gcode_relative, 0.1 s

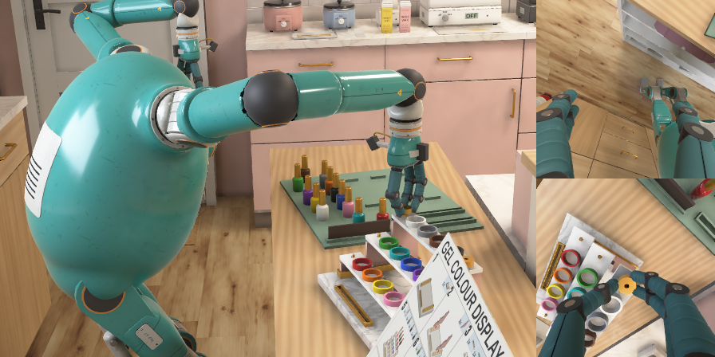R 395 -491 150, 1 0 -100, 89 46 1, 15, tips 0 -17 145, 12 14 147, -12 16 146. L 265 350 218, 0 0 -100, 0 -100 0, 126, tips 0 75 145, 12 -74 147, -12 -74 147. Base. Camera -430 -1718 750, 38 86 -34, 91 -42 -4

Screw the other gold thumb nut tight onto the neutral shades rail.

T1 G91 G1 X-0.1 Y0.4 Z0.7 A0.1 B0.0 C-12.2 S0.4
